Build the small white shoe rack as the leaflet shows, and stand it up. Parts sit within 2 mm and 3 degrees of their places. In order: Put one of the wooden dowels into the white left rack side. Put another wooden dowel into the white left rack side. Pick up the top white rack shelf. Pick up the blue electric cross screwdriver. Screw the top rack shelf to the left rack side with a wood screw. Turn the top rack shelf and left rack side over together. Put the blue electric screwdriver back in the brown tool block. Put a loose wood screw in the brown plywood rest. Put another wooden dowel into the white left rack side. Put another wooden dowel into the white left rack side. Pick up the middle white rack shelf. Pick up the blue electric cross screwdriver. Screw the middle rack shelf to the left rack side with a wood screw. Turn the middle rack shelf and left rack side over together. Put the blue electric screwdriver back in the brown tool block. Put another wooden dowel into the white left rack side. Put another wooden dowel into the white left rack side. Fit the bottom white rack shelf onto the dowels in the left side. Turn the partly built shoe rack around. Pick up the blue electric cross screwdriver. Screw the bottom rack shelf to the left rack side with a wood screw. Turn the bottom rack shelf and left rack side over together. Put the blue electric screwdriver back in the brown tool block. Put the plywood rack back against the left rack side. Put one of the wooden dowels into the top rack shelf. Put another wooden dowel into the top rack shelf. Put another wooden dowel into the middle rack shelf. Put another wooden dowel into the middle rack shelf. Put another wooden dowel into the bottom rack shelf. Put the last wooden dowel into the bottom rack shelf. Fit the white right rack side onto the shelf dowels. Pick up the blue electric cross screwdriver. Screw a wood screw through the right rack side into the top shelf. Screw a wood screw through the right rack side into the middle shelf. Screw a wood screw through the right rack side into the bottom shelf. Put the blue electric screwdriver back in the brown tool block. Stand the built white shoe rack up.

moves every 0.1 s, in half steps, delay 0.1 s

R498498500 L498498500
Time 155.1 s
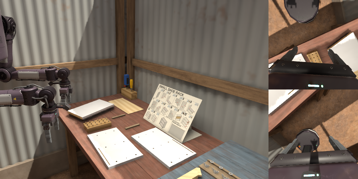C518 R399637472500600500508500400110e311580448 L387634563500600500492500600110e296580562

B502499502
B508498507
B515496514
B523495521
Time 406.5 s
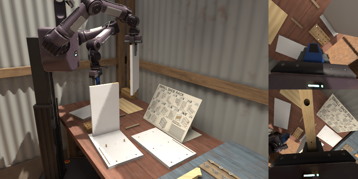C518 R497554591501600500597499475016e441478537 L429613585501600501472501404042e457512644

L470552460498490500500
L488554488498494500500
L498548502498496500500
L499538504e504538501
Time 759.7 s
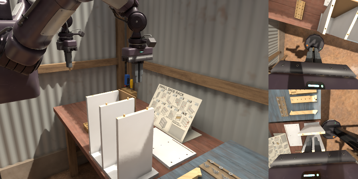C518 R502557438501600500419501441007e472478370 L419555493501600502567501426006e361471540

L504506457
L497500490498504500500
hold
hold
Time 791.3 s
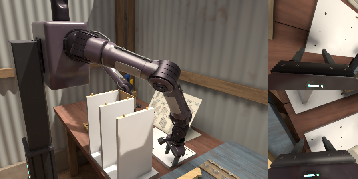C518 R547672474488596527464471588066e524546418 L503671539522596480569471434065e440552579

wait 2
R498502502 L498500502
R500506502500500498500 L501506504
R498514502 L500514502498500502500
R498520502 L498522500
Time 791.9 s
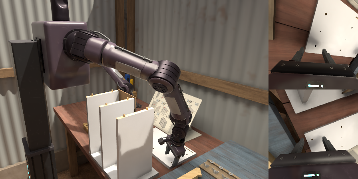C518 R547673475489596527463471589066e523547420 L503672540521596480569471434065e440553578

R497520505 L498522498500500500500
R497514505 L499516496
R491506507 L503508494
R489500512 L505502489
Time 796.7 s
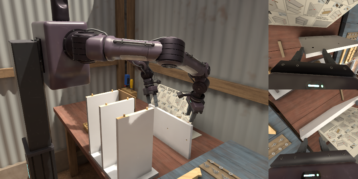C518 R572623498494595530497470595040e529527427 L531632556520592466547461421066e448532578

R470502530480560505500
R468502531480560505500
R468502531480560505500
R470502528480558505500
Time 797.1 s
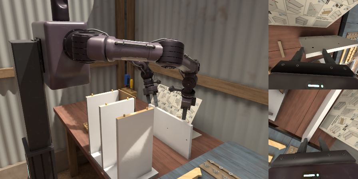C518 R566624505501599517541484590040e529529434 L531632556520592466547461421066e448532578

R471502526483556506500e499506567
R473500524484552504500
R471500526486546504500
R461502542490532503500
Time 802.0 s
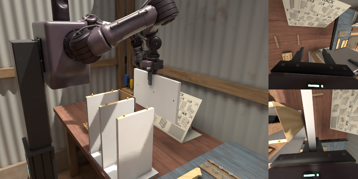C518 R522575512499600499583501556016e520487440 L513581585520592466547461421065e424500593

R489384495e449424493 L486450516
R489384495e443426496 L488452514
R487386496e441434498 L491472507
R487386496e436436501 L494490501
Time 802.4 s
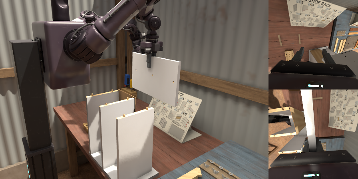C518 R520551511499600499583501556016e508471437 L511572588520592466547460421065e422496592

R489388493e436444505
R489394495e437450509
R492432497e457470512
R498472498e483488510
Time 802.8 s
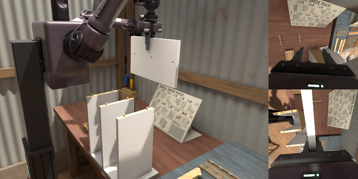C518 R518532510500600500583500556016e495461436 L511572588520592466547460421065e422496592

R500494498e497498510
Re497500510
hold
hold
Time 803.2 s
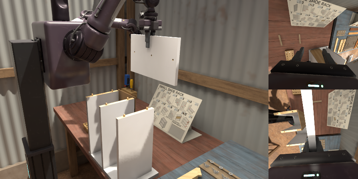C518 R518532510500600500583500556016e495461436 L511572588519592466547461421065e422496592

hold
L494498497
R496494499 L493498495
hold
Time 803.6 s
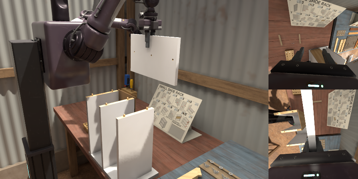C518 R518532510500600500583500556016e495461436 L511572588520592466547461421065e422496592

hold
hold
B496499498
B489497493
R493494493 B479496486
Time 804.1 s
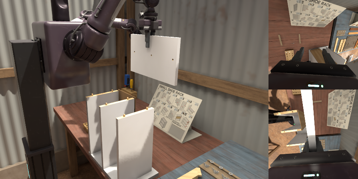C518 R518532510500600500583500556016e495461436 L511572588519592466547460421065e421496592

R490492487500500498500 B470494480
R490490485 B462492475
B454490471
B447489466
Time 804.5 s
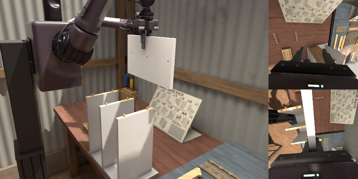C518 R509532492500600499586500551016e478461415 L508572569517592464541460418065e417496578

B442489462
B438488460
B435488458
B434488457
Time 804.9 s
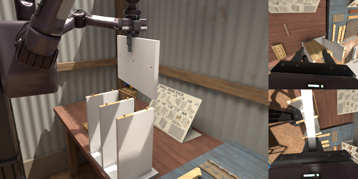C518 R492532461500600500592500540016e451461388 L499572538513592463531461414065e411496557

B434488456
B434487457
B436488459
B441488462
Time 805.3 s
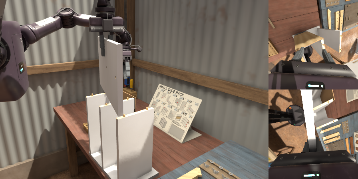C518 R468532429500600500596500527016e419461363 L485572504508592461520461410065e401496535

B446489465
B452490469
B459492473
B468493478
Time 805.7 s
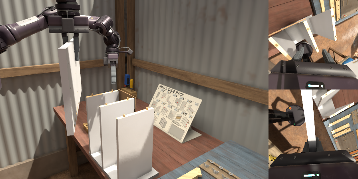C518 R448532408500600500598500518016e398461350 L473572482504592461511461409065e393496522

B476495484
B485497490
hold
hold
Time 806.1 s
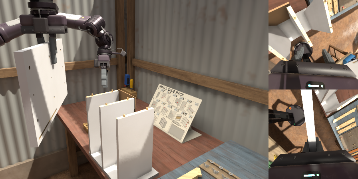C518 R437532398500600500599500513016e384461343 L465572470502592461506461408065e388496514

hold
hold
L492494497500500498500
hold
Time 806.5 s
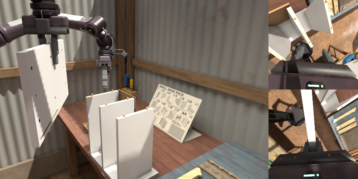C518 R438532399499600499599501513016e383461343 L466573471502592460507460408065e388496515

hold
L496498499
hold
hold
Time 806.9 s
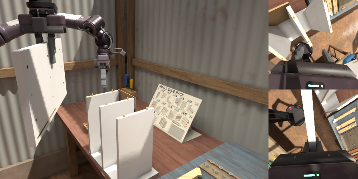C518 R437531398500600500599500513016e383461342 L465572470503592460506460408065e388496515

R501498506505512493500
R499502510510526486500
R499506510514532486500
R500508512516536486500
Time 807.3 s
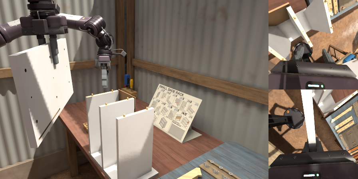C518 R438533400507600505600493500016e385464335 L466572471502592460506460408065e388496515

R504508514516538486500
R506506515518536485500
R504506516520536487500e506522469
R502506516521536489500e504522471 L496498501
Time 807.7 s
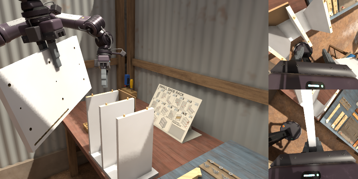C518 R440536403521597515594485469016e386470326 L466572470502592460506460408065e388496515

R502506516523536489500e505522475
R502506516525534489500e505522475
R502506514525534490500e505522477
R502504514525534492500e507522479 L496498499500500500460
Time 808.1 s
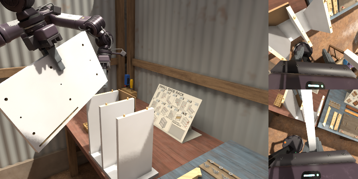C518 R441539407535590525580486441016e387476320 L465572470503592460506460408065e388496515

R504506516527532494500e507522481 L496490501502496502460
R504506516529532494500e506522483 L496482503504494501460
R502504514531532494500e506522483 L496480501504494501500
R500504514531530494500e506522483 L494478499505494503460
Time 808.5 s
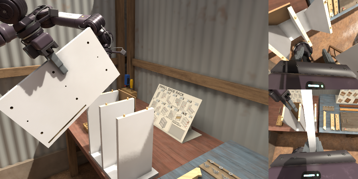C518 R443541411547582534561498421016e388481315 L466570471503593462509462408052e387494514

R500504514534528495500e506522485 L496476501505492503460
R502506514534528497500e508524487 L496480503506492503470
R502504516536526497500e509524489 L496480503506494501500
R502504514534524499500 L496480503504494501500
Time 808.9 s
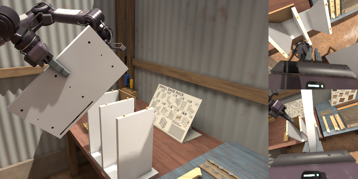C518 R445544414558570542541519411016e389486312 L465565471502594466515466407000e388491512

R499500510526518498500e519536489 L496484503502496502500
R497498508518510498500e529554488 L494490503502496502500
R497498508516506498500e539580487 L494492501
R497498506516506500500e541596490 L496492501502498502500
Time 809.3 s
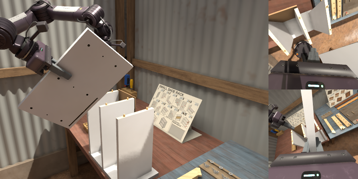C518 R446545416564562546531535411016e395497310 L465562471503595468519468407000e387490511

R497500506516508500500e542606498 L498492500502498502500
R499496506518508498500e535610503 L498490500502498500500
R499496508522508497500e527612504 L496488503502498500500
R499496508522510499500e517610510 L494488503502496502500
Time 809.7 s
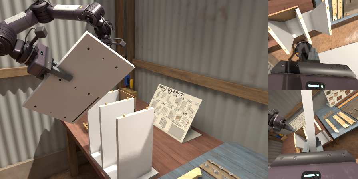C518 R446546417566557548525544414016e401514310 L466561471502595470520470407000e388489510

R497494508522510499500e510598513 L494488503502496502500
R499494510528510498500e490584503 L496488503502496502500
R500500514536514499500e476566485 L497486506504494501500
R500500514542516500500 L497480508506494501500
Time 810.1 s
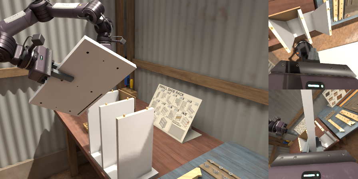C518 R447547419570549552518558421016e403535312 L466559472502596471523472407000e388488508

R498500514545514502500 L497480508506494501500
R498502514545512502500 L497482508505494503500
R498500516547510502500 L500484512505492503500
R498500516547510502500e448562489 L502488516504492501500
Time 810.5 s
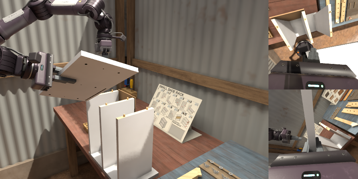C518 R448549422577530557508583445016e391547305 L466554474501597476529476407000e389485503

R500500514547508502500e454574504 L502490518506494501500
R500500514547506504500e466566515 L503490520506494501500e508492471
R500498512545504502500e478552519 L500492518504494501500e506492473
R498498512540502500500e487544522 L501494520504492501500e511498476
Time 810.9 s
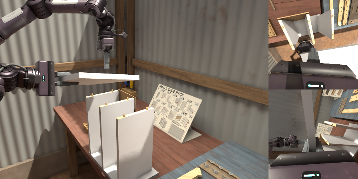C518 R449551425580514559501597475016e383561307 L468552478502598480534480408000e389483500

R497498510534502499500e491536519 L503498520506492501500e513504476
R499498508526502498500 L503500520506494501500
R497502510518500500500 L503502520504494501500
R500508514512500498500 L503502520504492501500
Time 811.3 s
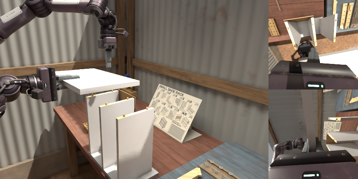C518 R450553427581503559499600496016e381568311 L470552483501599484539484409000e391483496

R501512520 L501506520506492501500
R501518522 L500508518506494501500
R501516522 L500510516504494501500
R501516520 L500512514504492501500
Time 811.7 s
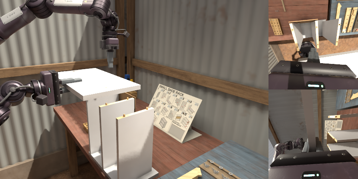C518 R451557431581501559499600499016e382573316 L471553487501599487544488411000e392484494

R501518522 L500514514506492499500
R501518522 L497516510506494499500
R501516522 L495518509504494501500
R501518520 L497518506504492501500
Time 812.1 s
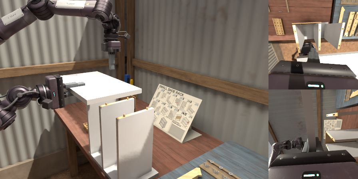C518 R452562436581501559499600499016e382577321 L472557490501600491549492413000e394486494

R501518520 L497518505506492501500
R503518520 L494520503506494499500
R501518520 L494520501506494499500
R501518522e509508521 L494518503504492501500
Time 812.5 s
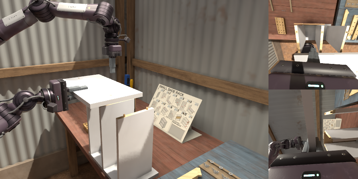C518 R453567440581501559499600499016e382579325 L473561491500600495553495415000e394488494

R501518522 L494518501504492501500
R503516520 L494518501506494499500
R503518520 L494518499506494499500
R503518520 L494512501
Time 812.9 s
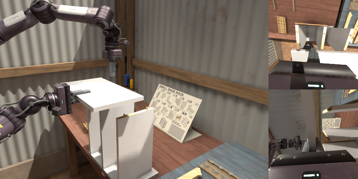C518 R455573446580501559499600499016e383582331 L473566491500600499558499418000e395490495

R501518520
R501518520
R503518520
R506518517
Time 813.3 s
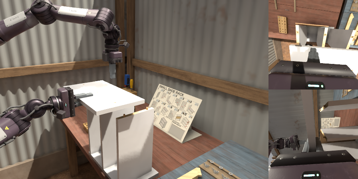C518 R456578450581501559499600499016e383585336 L473567491500600500559500419000e395490495

R510518515
R514518512
R514514510
R509508507
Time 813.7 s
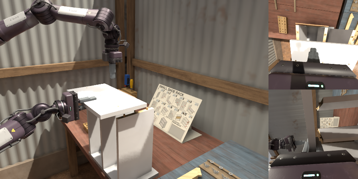C518 R459583454580501559499600499016e384586339 L473567491500600500559500419000e395490495

hold
R498494498
Re508496501
L494498497
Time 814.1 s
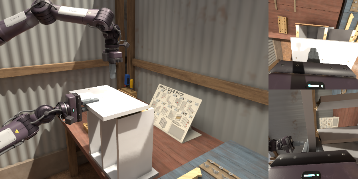C518 R460585455580501559499600499016e384586340 L473567492500600500559500419000e395490495

hold
R498494498506500497500
hold
R496494499
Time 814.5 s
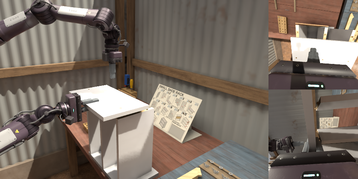C518 R460585455580501559499600500016e384586340 L473567491500600500559500419000e395490495

R496494499503500495500
hold
R502494502
R516494512
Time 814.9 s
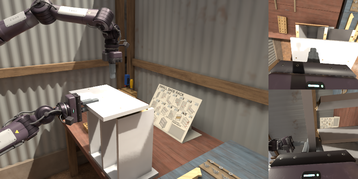C518 R460585455580500560500600500016e384586340 L472567491500600500559500419000e395490495

R529494522
R534494526
R532494526503500495500
R532494524
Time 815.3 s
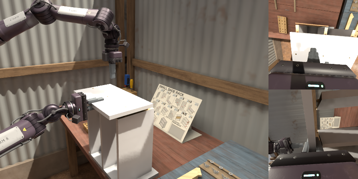C518 R466585459580500559500600500016e387586345 L473567491500600500559500419000e395490495

R529494522e523492533
R527492520
R521496517
R513502508505500495500
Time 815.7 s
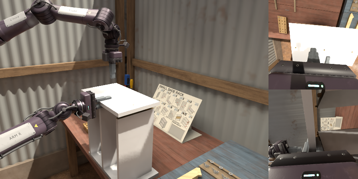C518 R474585466580500559500600500016e391584353 L473567491500600500559500419000e395490495

R504504501
R498500498504500497500
hold
hold
